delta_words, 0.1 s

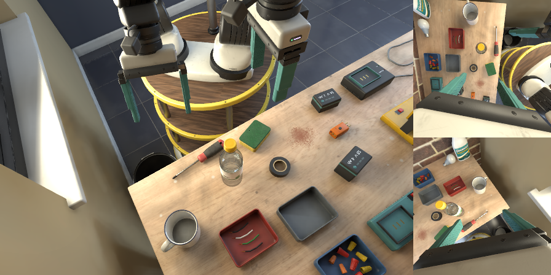R -155 466 360, 1 91 -42, -98 -7 -18, 110. L 81 375 356, 0 100 1, -34 -1 94, 85. Camera 745, -9 85 52, 99 11 0

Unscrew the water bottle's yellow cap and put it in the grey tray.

R right 15 down 25 tipnear 7 ccw 8 L left 18 down 14 near 14 cw 17 close 5
